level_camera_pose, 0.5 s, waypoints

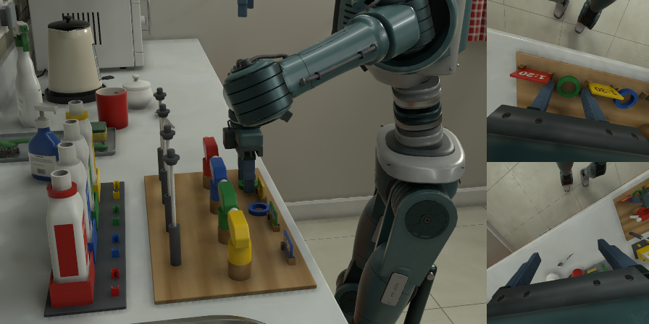R 6 251 1558, 0 100 0, -14 0 -99, 110. L 4 546 1217, 0 100 0, 18 0 -98, 52. Base. Camera 569, 0 38 92, 100 0 0
R501563639500600500486500401110 L501637554500600500518500402052 B500500500

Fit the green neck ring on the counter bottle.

L501637554500600500518500402012
